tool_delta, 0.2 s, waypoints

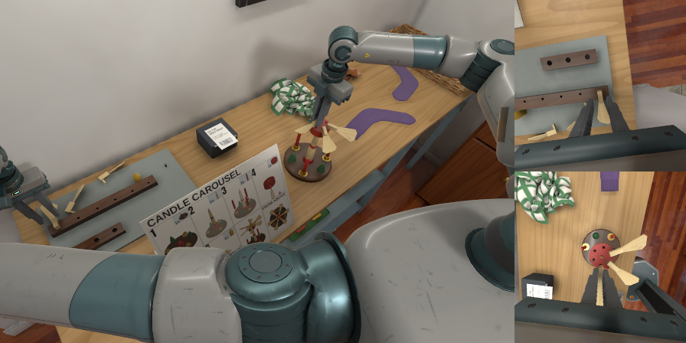R 247 634 684, 0 100 0, 63 0 -78, 11. L -542 798 393, 5 100 -1, -79 4 -61, 30. Base. Camera 885, 7 80 59, 100 -9 0

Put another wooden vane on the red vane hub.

R500498500500500500489 L500500500 B500500500
